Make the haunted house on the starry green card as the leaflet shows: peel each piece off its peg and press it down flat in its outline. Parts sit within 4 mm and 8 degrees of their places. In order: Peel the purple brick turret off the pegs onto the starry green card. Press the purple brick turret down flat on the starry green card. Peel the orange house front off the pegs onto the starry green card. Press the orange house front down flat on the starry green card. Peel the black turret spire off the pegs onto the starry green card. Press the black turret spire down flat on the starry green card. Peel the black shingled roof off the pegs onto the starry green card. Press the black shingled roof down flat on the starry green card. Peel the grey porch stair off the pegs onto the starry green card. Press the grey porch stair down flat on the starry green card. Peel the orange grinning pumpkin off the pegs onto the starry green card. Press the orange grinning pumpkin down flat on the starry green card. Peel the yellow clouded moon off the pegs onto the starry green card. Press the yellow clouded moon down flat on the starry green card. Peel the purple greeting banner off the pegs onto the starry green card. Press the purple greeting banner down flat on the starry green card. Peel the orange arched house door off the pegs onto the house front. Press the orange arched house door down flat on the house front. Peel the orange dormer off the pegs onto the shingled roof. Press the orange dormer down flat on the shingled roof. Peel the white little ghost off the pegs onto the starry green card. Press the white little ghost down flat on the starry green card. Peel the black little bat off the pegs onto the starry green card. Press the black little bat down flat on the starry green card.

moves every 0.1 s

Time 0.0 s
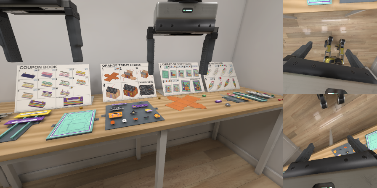C518 R520511316500600500400500498110e566476264 L453503306500600500600500503110e417476250 E499519

hold
R500498500 L500498500
R500493500e500493500 L500493500e500493500
R500486500e500485500 L500486500e500485500
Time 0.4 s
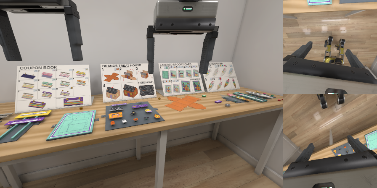C519 R520511316500600500400500498110e565477264 L453503306500600500600500503110e417477250 E499519

R500480500e500480500 L500480500e500480500
R500475500e499479500 L500475500e502479501
R500475500e499479500 L500475500e502479501
R500478500e500480500 L500478500e500479500
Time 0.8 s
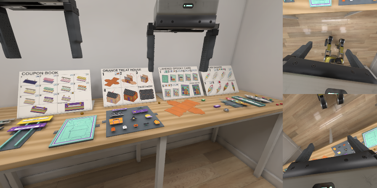C518 R520509316500600500400500498110e565477264 L453502306500600500600500503110e418477251 E499519

R500479500e500479500 L500479500e500479500
R500479500e500479500 L500479500e500479500
R500479500e500479500 L500479500e500479500
R500480500e500479500 L500480500e500479500
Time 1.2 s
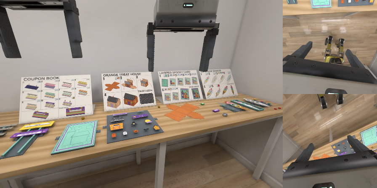C518 R520509316500600500400500498110e565477264 L453502306500600500600500503110e418477251 E499519

R500480500e500479500 L500480500e500479500
R500480500e500479500 L500480500e500479500
R500479500e500479500 L500479500e500479500
R500480500e501479500 L500480500e499479500
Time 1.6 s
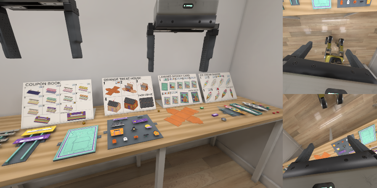C518 R520509316500600500400500498110e565477264 L453502306500600500600500503110e418477251 E499519

R500484500e502479500 L500484500e498480499
R500491500e502484500 L500491500e497485499
hold
R500499500 L500499500
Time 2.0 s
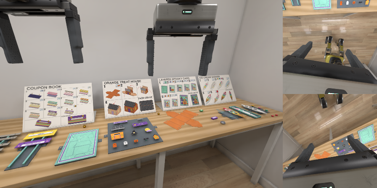C518 R520512316500600500400500498110e566476264 L453504306500600500600500503110e417476250 E499519

hold
hold
hold
B500500502
B502500510
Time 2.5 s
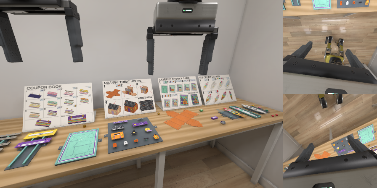C518 R520511316500600500400500498110e566476264 L454504306500600500600500503110e417476250 E499519

B506500523
B509500536
B511501548
R499500500 L499500500 B513501559
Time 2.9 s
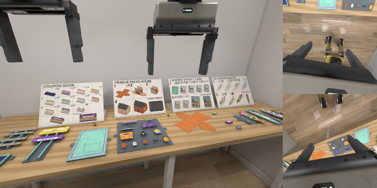C518 R520511316500600500400500498110e565476264 L453504306500600500600500503110e417476250 E499519

L498500499 B516501567
R499500501 B517501572
B517501575
B517501575
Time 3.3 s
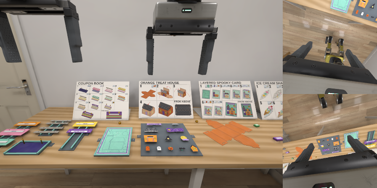C519 R520511316500600500400500498110e565476264 L453504306500600500600500503110e417476250 E499519

B517501573
B516501568
B514501561
B512501551
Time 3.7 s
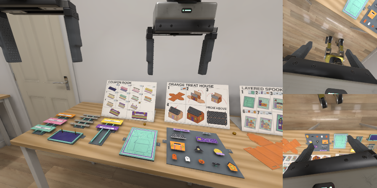C519 R520511316500600500400500498110e565476264 L453504306500600500600500503110e417476250 E499519

B509500540
B506500528
R501500499 B503500514
R501500499 L502499500 B506500504
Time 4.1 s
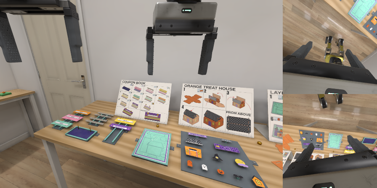C518 R520511316500600500400500498110e565476264 L453504306500600500600500503110e417476250 E499519

B517500499
L501501502 B532500499
B545500499
R500501503 B554500500
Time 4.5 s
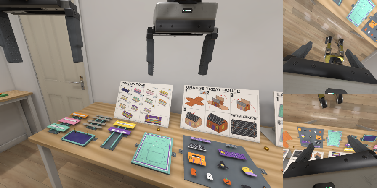C518 R520511316500600500400500498110e566476264 L454504306500600500600500503110e417476251 E499518

B556500500
B552500500
B542500499
L500499498 B528500499
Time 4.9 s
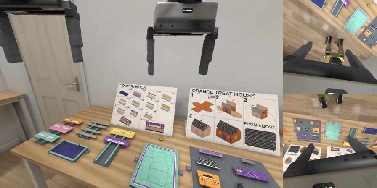C519 R520511316500600500400500498110e566476263 L453504306500600500600500503110e417476250 E499519

B512500499
B503500491
B504500475
R501500500 B508500463
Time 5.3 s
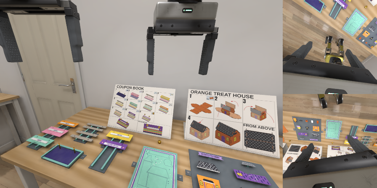C518 R520511316500600500400500498110e566476264 L454503306500600500600500503110e417476251 E499518

B509500464
B505500477
hold
hold
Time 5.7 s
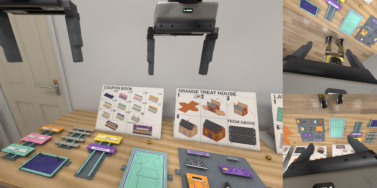C518 R520511316500600500400500498110e566476264 L453504306500600500600500503110e417476251 E499519

hold
hold
R500500500
hold
hold
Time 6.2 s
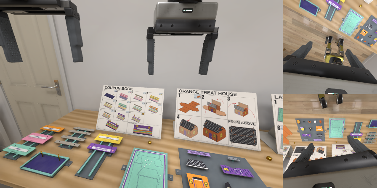C518 R520511316500600500400500498110e566476264 L453504306500600500600500503110e417476251 E499519

hold
E491511
E468536
E440568
E418592
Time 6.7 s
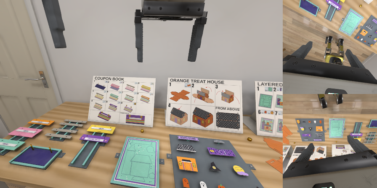C525 R510508318500600500401500487110e561473271 L445501301500600500599500513110e415473242 E493526

E413598
E428582
E455551
hold
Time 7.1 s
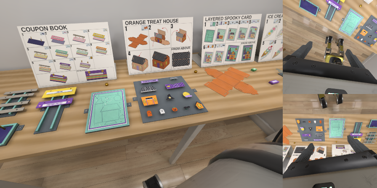C546 R481500319500600500410500456110e544465291 L425493282500600500590500544110e415465217 E474547

hold
hold
hold
hold
hold
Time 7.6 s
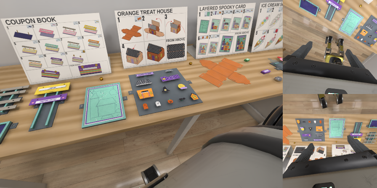C548 R478500319500600500411500454110e543464292 L423492281500600500589500547110e415465215 E473548

R505508504500508500460e508503507
R512517509500516500460e517508515
R519526514500519500460e525513522
R523532518500520500473e529516524
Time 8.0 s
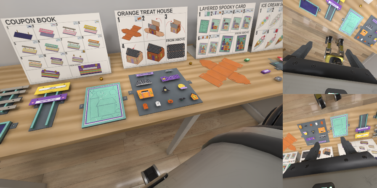C548 R484508323500600500403500475054e549468298 L423492281500600500589500547110e415465215 E473548

R526537520500520500500e531519524
R527539521500519500500e531522522
R528540522500519500500e530523519
R528540522500519500500e528524517
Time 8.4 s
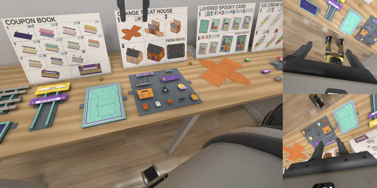C548 R496525332500600500400500504043e562477307 L423492281500600500589500547110e415465215 E473548

R528540521500519500500e527525515
R528539521500519500500e526527514
R528539521500519500500e525527512
R528540522500519500500e524529511
